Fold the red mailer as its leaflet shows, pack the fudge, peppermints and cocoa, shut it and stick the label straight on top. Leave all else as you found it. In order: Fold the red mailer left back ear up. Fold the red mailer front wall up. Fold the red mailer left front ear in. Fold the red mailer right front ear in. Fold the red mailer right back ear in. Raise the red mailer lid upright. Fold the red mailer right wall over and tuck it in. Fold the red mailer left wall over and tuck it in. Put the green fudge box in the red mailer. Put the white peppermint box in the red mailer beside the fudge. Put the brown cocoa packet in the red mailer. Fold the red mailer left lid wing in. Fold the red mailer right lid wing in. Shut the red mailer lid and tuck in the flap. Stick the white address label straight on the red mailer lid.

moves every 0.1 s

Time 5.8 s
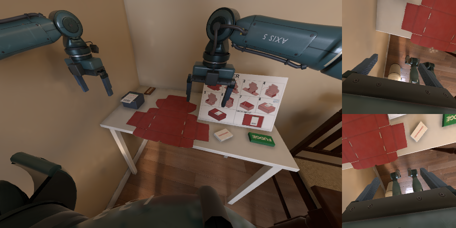C541 R528559332500600501596500473110e584516283 L424559350500600500596500473110e383519289

L538499490
L544500487
L544500487e515486511
L543500488e517484511
L540499489e518485511
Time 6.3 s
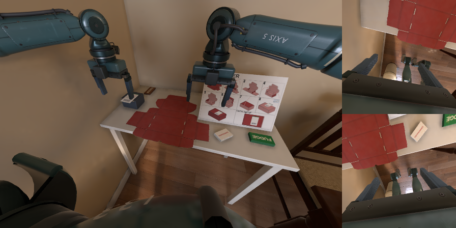C541 R528558332500600501596500473110e584516283 L448559344500600500596500473110e390512295

L525500493
L508500498
hold
L499500500
B501500501
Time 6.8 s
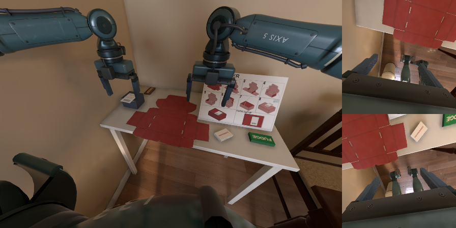C541 R528558332500600501596500473110e584516283 L452559343500600500596500473110e393510297

B508497507
B521492519
B536486532
B546483541
B551482544
